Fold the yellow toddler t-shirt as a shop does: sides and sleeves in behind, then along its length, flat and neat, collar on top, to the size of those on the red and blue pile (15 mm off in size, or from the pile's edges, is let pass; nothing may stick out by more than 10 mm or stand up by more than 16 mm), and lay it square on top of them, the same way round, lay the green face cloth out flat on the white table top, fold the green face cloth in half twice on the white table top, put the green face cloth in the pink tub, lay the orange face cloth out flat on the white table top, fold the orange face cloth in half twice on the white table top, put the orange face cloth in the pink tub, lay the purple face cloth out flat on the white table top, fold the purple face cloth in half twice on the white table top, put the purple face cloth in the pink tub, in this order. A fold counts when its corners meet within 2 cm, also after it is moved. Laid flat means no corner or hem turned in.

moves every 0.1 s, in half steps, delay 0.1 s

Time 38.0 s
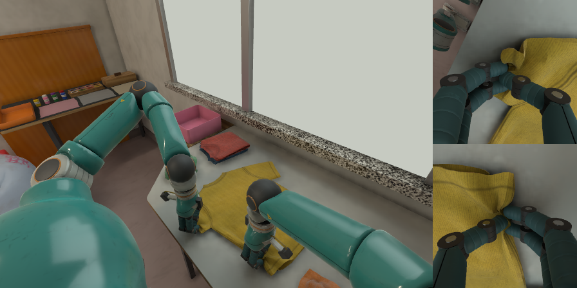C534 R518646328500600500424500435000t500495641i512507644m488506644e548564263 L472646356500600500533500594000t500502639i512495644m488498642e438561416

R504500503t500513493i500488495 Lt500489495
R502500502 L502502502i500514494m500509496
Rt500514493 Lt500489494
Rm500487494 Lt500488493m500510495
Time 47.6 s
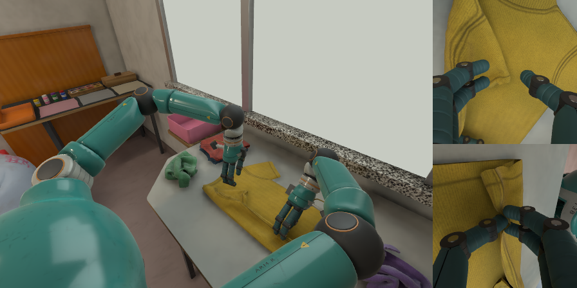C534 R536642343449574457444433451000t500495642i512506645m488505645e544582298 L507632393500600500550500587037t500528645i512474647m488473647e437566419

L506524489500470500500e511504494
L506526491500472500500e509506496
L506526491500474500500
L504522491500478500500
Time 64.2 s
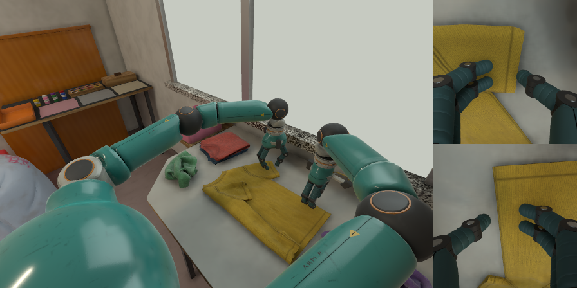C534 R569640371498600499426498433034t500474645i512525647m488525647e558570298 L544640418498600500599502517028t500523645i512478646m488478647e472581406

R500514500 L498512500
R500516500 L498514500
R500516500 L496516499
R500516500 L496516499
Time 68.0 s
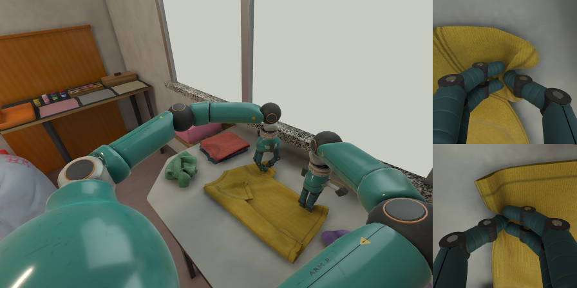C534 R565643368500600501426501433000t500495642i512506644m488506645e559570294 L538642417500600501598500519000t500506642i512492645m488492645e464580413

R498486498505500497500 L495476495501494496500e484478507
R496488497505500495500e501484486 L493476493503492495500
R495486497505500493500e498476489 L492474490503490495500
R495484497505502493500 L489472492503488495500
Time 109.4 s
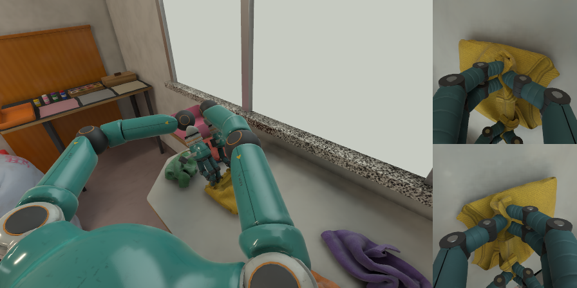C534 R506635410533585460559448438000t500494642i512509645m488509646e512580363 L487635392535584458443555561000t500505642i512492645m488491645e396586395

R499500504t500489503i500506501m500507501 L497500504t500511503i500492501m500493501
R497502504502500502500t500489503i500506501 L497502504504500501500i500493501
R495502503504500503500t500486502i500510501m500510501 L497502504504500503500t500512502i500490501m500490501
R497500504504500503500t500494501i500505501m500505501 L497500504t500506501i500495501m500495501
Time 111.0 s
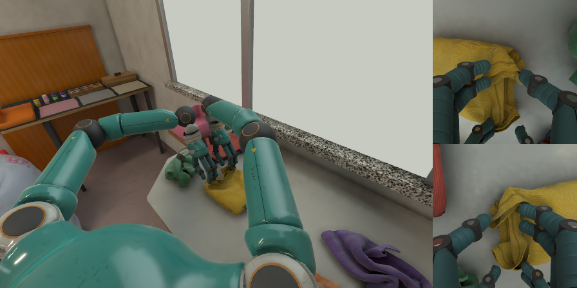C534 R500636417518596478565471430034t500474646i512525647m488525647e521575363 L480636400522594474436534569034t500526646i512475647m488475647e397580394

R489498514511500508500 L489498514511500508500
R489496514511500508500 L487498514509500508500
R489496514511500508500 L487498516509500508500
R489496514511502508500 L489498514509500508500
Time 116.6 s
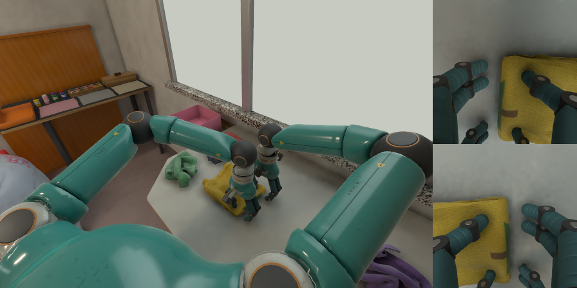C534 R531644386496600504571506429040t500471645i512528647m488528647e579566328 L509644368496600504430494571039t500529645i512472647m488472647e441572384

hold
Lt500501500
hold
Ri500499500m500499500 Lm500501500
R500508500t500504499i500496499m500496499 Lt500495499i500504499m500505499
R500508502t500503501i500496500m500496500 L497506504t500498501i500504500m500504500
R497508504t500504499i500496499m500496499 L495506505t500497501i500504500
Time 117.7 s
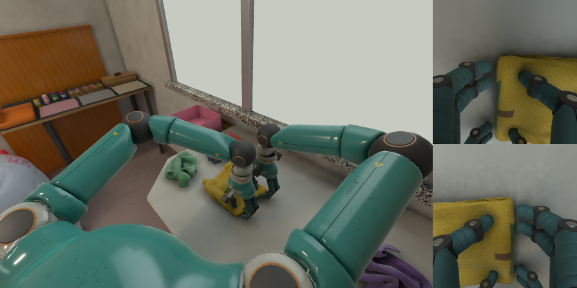C534 R529645387496600505571506429025t500478644i512521645m488521645e579566329 L509644369496600505430494571029t500524645i512477646m488478647e440572384

R497508504t500501501i500499500m500498500 L495508505t500497501i500504500m500505500
R497506504t500508498i500494498m500494498 L495506503i500504501
R497506504t500501502i500497501m500497501 L497506504t500498500i500503500m500502500
Rt500500502m500497501 L497508505t500487495i500511496m500511496
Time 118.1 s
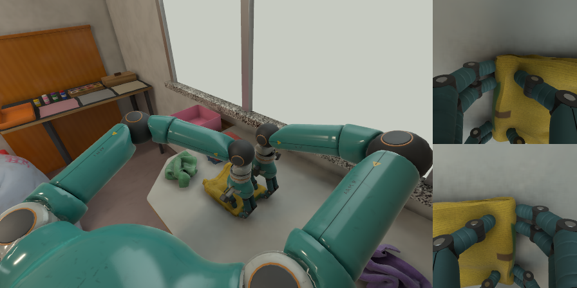C534 R529645388496600504571506429021t500481643i512520645m488519646e578566330 L508644369496600505430494571020t500520644i512482646m488483646e440572385

R500506502t500495502i500498501 L495508505t500479491i500518493m500518493
R499508504i500496500m500495500 Lt500480491i500517493m500517493
R497508504i500495500m500495500 L497506504m500513495
Ri500495500m500495500 Lt500485494i500512496
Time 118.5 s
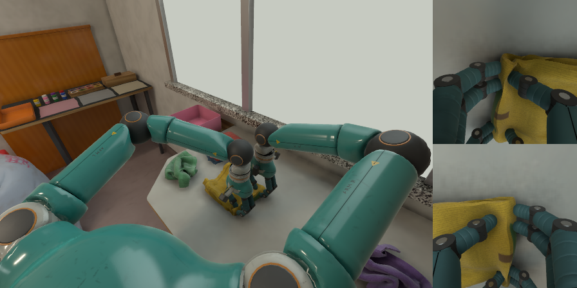C534 R528645388496600504571506429018t500482644i512517647m488517647e578566331 L507645370496600505430494571004t500511641i512490644m488491643e439572385

Rt500496502i500495500m500495500
Rt500502500i500495498m500495498 Lm500512495
Rt500512496i500489495m500488494 L498506502t500485493i500514495m500513495
Rt500521492i500483492m500482491 Lm500514495
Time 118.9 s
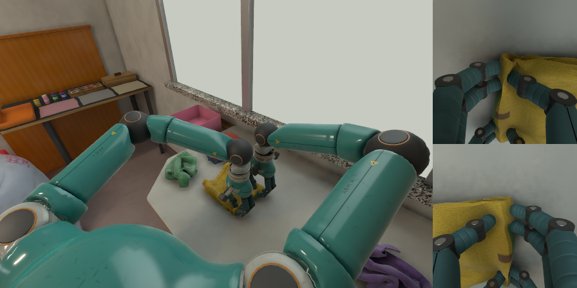C534 R528645388496600504570506429016t500481644i512513647m488513647e578566331 L507645370497600504430494571003t500510642i512489644m488491644e438572385

Rt500520491i500484492m500483492 Lt500484492i500514494
Rt500516493i500487495 Li500515494m500514494
Rt500516493 Lm500514494
hold
Ri500487494m500486494
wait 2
Rm500485494
Rt500517493
Rt500517492
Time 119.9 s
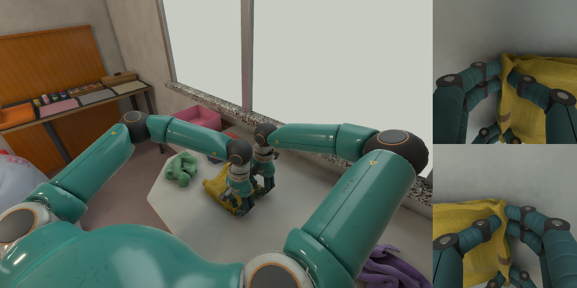C534 R528645388496600504571506429002t500488643i512507645m488506645e577566331 L507645370497600504430495571003t500510642i512490645m488491645e438572385

Ri500486493
R502504500m500485493 L498502502
R502496500496500497500 L498496502496500499500
R500488502495500497500 L497490504495500497500
R498482502495500495500 L497482504495500495500m500514494e487488504
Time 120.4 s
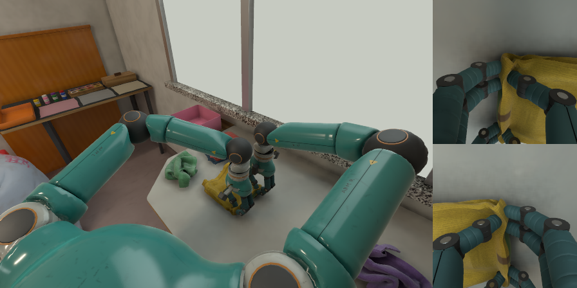C534 R528644388497600503571504429001t500488643i512506645m488506645e577566331 L507644370497600503430496571002t500510642i512490645m488491645e438572386

R497478504495500495500t500517492 L497476504
R497476504 L497474504496500497500t500483492
R495476503m500485493 L495476503
R495476505t500517492i500486494 L495476505i500515493m500515493
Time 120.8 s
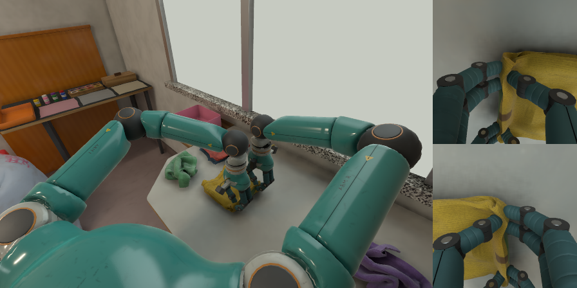C534 R528639389500600500571500429000t500489643i512506644m488506645e575564333 L506639371500600500430500571002t500510642i512490645m488491645e435570386

R495478505m500484492 L495478505
R495482505 L495482505
R497488504t500518491i500485493 L497488504
hold
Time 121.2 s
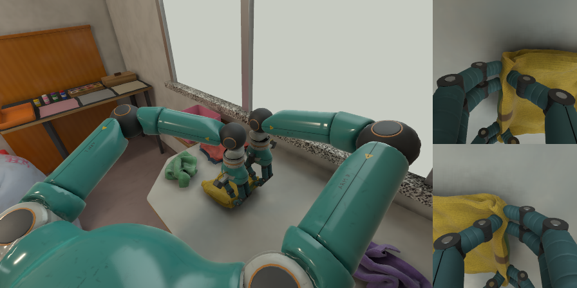C534 R526635390500600500571500429000t500489643i512506645m488506645e574562333 L505634372500600500430500571002t500510643i512490645m488491645e433567386

R500500500
hold
hold
R500500500
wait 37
R497492504 L498492502
R495484505 L495484505
R495480507 L493480507
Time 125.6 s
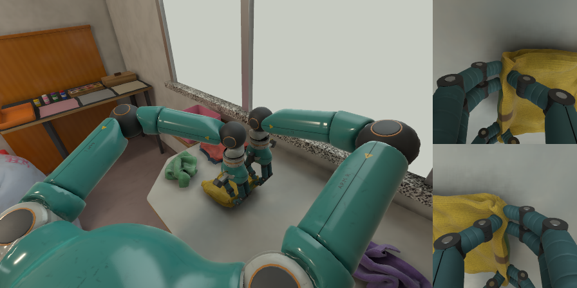C534 R526634390500600500571500429000t500489643i512506645m488506645e574562333 L505634372500600500430500571002t500510643i512490645m488491645e433567386

R495480507 L493480507
R493480507 L493480507
R493478507e487484506 L493478507
R492478509 L492476509
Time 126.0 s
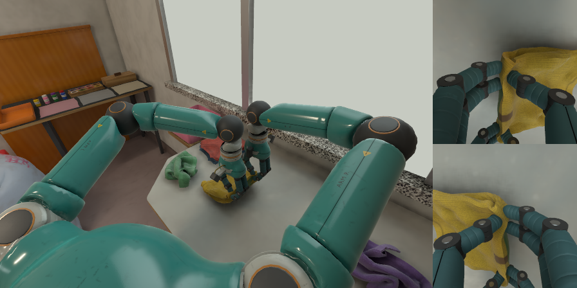C534 R525629392500600500571500429000t500489643i512506645m488506645e572561334 L503629374500600500430500571002t500510643i512490645m488491645e431565387

R492476511 L492476511
R490476510 L492476511
R490474510 L490474508
R489474512 L490474510
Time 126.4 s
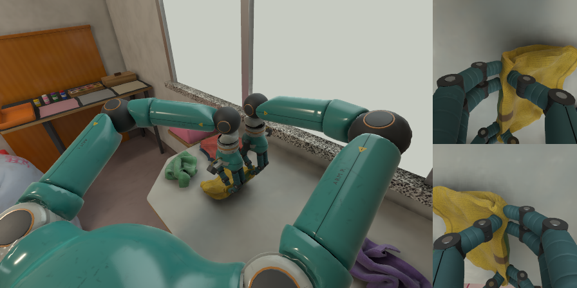C534 R523624394500600500570500429000t500489643i512506645m488506645e570558335 L502624376500600500430500571002t500510643i512490645m488491645e428562387

R489474512 L489474512
R489474512 L489474512
R487472514 L487472514
R487472514 L487472514
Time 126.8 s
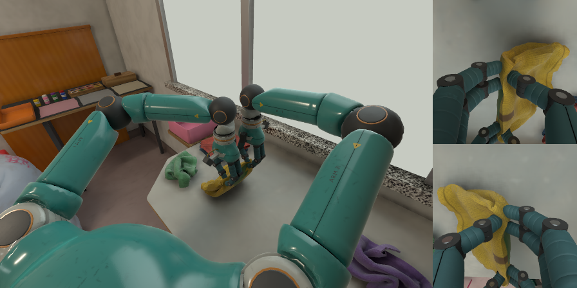C534 R521618396500600500570500429000t500489643i512506645m488506645e567556337 L499618378500600500430500571002t500510643i512490645m488491645e426560386

R487472516 L487472514
R485472515 L485472515
R485472515 L484472517
R482472517 L484472519
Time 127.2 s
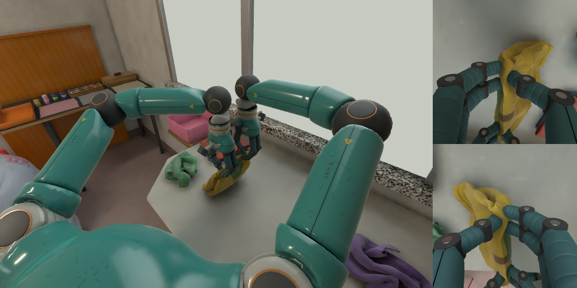C534 R517612400500600500570500429000t500489643i512506645m488506645e563554339 L496612382500600500430500571002t500510643i512490645m488491645e422557386

R482472519 L482474519
R482472521 L482472521
R482474521 L482472521
R480472520 L480470520
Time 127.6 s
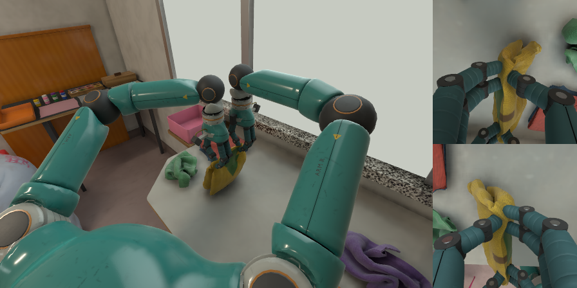C534 R514606404500600500570500429000t500489643i512506645m488506645e557552343 L492606386500600500430500571002t500510643i512490645m488491645e419555386

R480472520 L480470520
R480470520 L480470520
R482470521 L480472520
R482468519500508500500 L477468524502508500500
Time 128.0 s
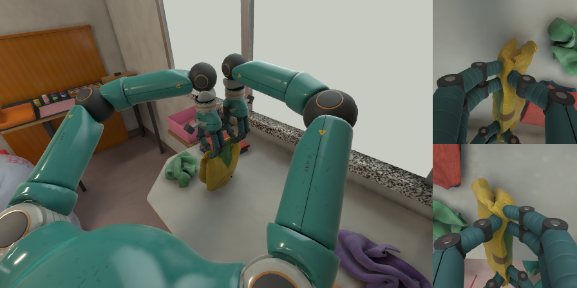C534 R509600408500600500570500429000t500489643i512506645m488506645e550551346 L488600390500600500430500571002t500510643i512490645m488491645e415553386

R482466517500516500500 L474464529502516500500
R481464515500520500500 L471462533500520500500
R483464513500522500500 L471466531500522500500
R488472510500522500500 L476472526500522500500
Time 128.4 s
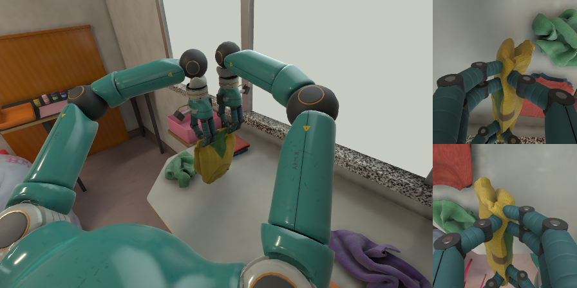C534 R505592412500600500563500422000t500489643i512506645m488506645e543549348 L482592396500600500437500578002t500510643i512490645m488491645e411552386

R493478505500520500500 L484478521500520502500
R498486498500520500500m500483492e491486496 L489484516502520502500
R499490494500522500500 L491490513502522500500
R502492492500522500500 L494492511500522500500
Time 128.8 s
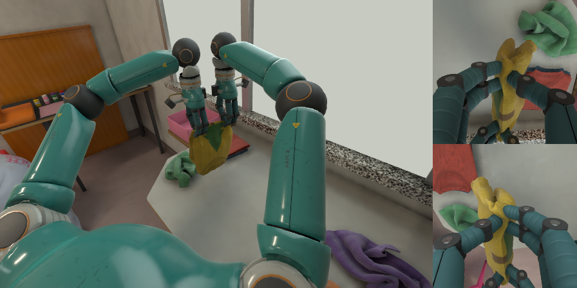C534 R503587413500600500550500413000t500489643i512505645m488506645e538546349 L478587401500600500451500587002t500510643i512490645m488492645e409551385

R502492492498522500500 L494492511500522500500
R500494492498522500500 L496492511500522500500
R498494489500522500500 L496494511500520500500
R500492490500520500500 L496494511500520500500
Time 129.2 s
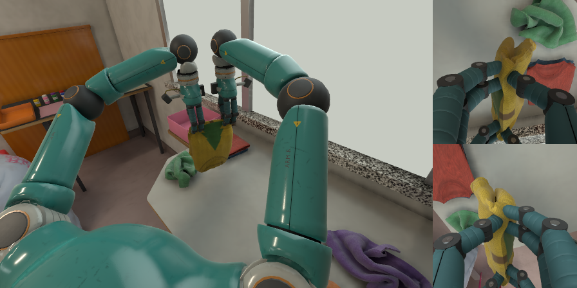C534 R503586411500600500534500406000t500489643i512505645m488505646e539544347 L476585404500600500466500594001t500510643i512490645m488492645e409551386

R502492492500520500500 L496494511500522500500
R500494492500520500500 L496494511500522500500
R498494491500522500500 L498494512500520500500t500483491i500515493
R498494491498522500500 L498496510500520500500e501492496
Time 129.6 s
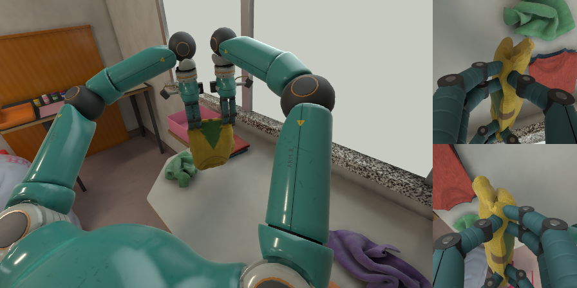C534 R503584409500600500520500402000t500489643i512505645m488505646e540543346 L475584406500600500481500598001t500509642i512491645m488492645e409552386

R498496491498520500500 L498496510500520500500e499488494
R498496491500520500500 L498494510500520500500e500486492
R500496490500520500500i500485493 L500496510500520500500e503490495
R500496492500520502500 L500496510502520500500
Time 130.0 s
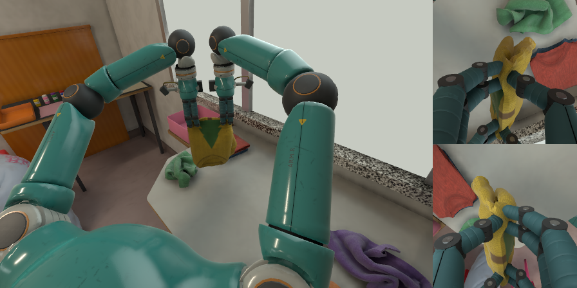C534 R503583407500600500504500400000t500489643i512505645m488505646e540541344 L475583408500600500497500600001t500509642i512491645m488492645e410550385

R498496491500518502500 L500496510502520500500
R498498491500518500500 L500498510500518500500
R498498491500518500500t500518491 L500498510500518500500
R496498491498518500500 L502498509500518500500
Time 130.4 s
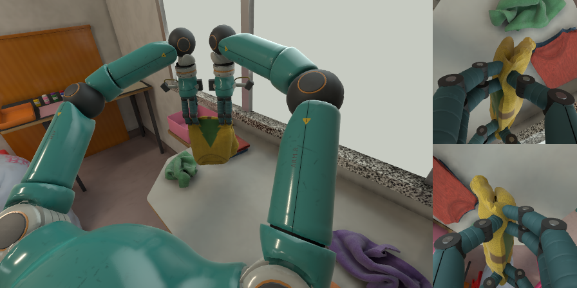C534 R502582405500600500489500401000t500489643i512505645m488505646e542540343 L475582411500600500511500599001t500509642i512491645m488492645e411550385

R496496491498518500500 L502496509500518500500
R497496493500518500500i500485492 L502498509500516500500
R497498493500518500500 L503498507500516500500
R495500493500516500500 L503498507500516500500
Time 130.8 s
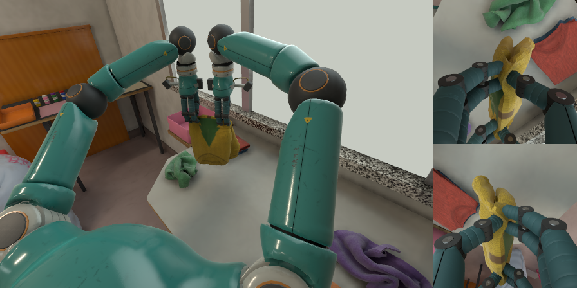C534 R502582404500600500476500403000t500489643i512505645m488505646e542539342 L475582413500600500525500597000t500509642i512492645m488492645e412550385

R495500493500516500500 L503498507500516500500
R497498493500516500500 L503500507500516500500
R497498493500514500500 L503500507500516500500
R497498493500514500500 L503498507500514500500
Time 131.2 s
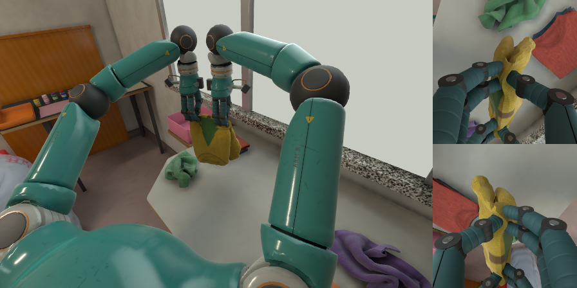C534 R501582402500600500464500407000t500490643i512505645m488505646e542538341 L476581414500600500536500593000t500509642i512492645m488492645e414550385

R497498493500514500500 L503498507500514500500m500515493
R497498495498512500500 L503500505500512500500
R497500495498512500500 L503500505500512500500
R497500495500512500500 L503500505500512500500
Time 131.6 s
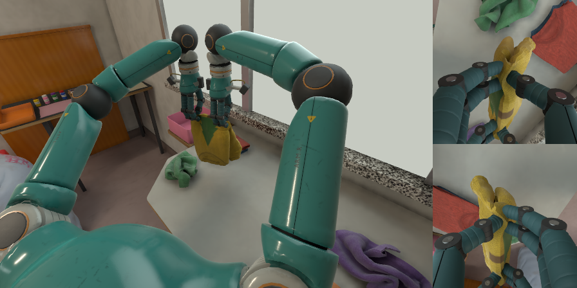C534 R500581401500600500455500411000t500490643i512505645m488505646e542537340 L477581415500600500546500589000t500509642i512492645m488492645e415551385

R497500495500512500500e506504501 L503500505500512500500
R497500495500510500500 L503500505502510500500
R496502497500508500500 L503500505502508500500
R498500498500506500500
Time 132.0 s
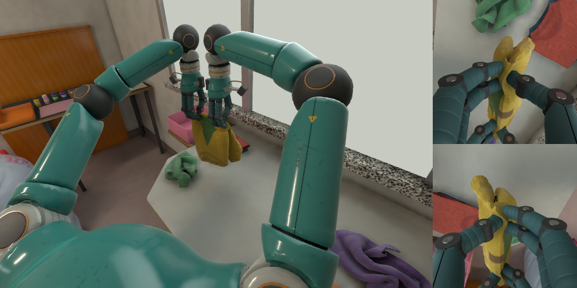C534 R500581400500600500447500415000t500490643i512505645m488505646e543537340 L477581416500600500553500585000t500509642i512492645m488492645e417551385

hold
hold
hold
hold
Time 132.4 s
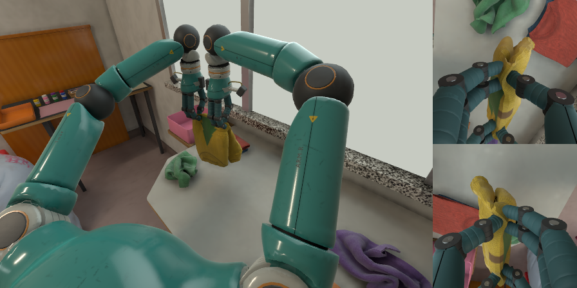C534 R499581399500600500445500417000t500490643i512505645m488505646e543537340 L477581417499600501555500584000t500509642i512492645m488492645e417551385

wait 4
B500501499
B501504497
B503508494
B504512492
B505516489
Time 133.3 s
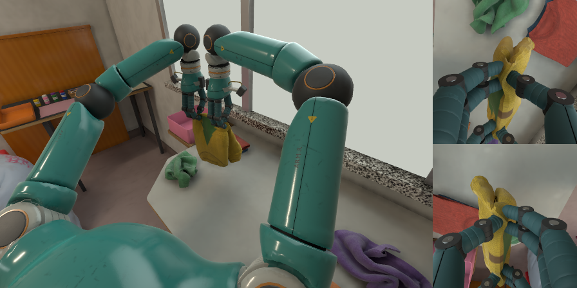C534 R499581400500600500444500417000t500490643i512505645m488505646e542537340 L477581417499600501556500583000t500509642i512492645m488492645e417551386

B506519487
B507521485
B509524483
L500500502498502500500 B510527481
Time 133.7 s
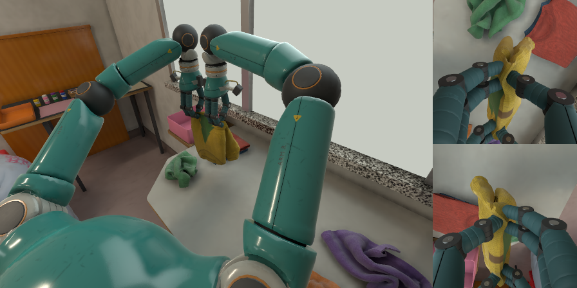C534 R497581403500600500441500419000t500490643i512505645m488505646e538537341 L476581421499600501559500581000t500509642i512492645m488492645e414551392

B510529479
B511531477
B512534475
B512535475
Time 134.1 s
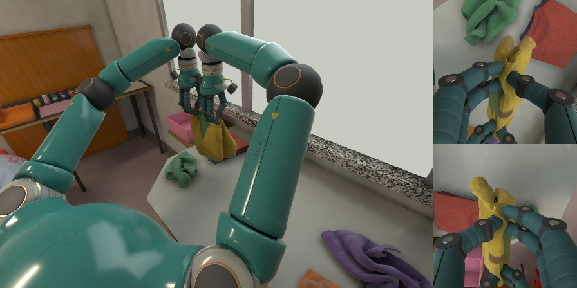C534 R494581407500600500436500423000t500490643i512505645m488505646e531537344 L474581427500600500564500577000t500509642i512492645m488492645e411551402

B512536474
B513537473
L500500498 B514538472
R500500502 B514539473
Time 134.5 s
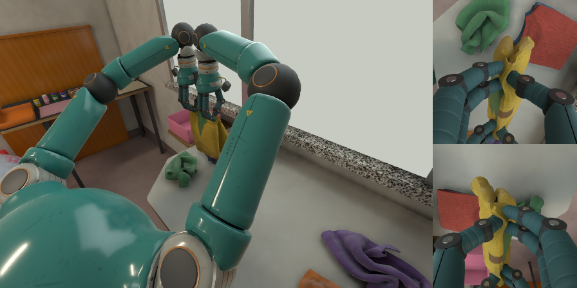C534 R491581413500600500430500428000t500490643i512505645m488505646e523537347 L473581435500600500570500571000t500509642i512492645m488492645e408551414

B513539473
B513538473
B513536473
B513535474
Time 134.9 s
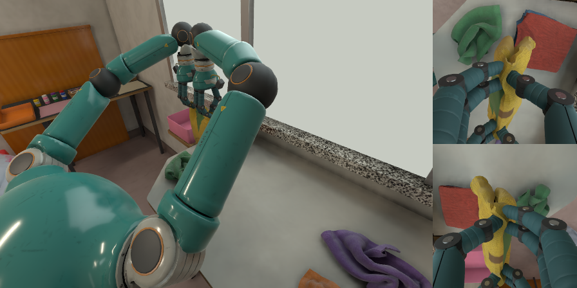C534 R488581420500600500424500434000t500490643i512505645m488505646e514537351 L472581443500600500576500565000t500509642i512492645m488492645e405551428

B512534475
B511533477
B511531478
B510529479
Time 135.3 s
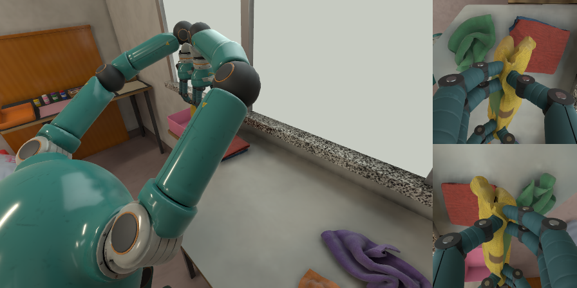C534 R486581427500600500420500440000t500490643i512505645m488505646e507537356 L472581450500600500581500559000t500509642i512492645m488493645e404551441

B509526481
B508523484
B507520486
B506517487
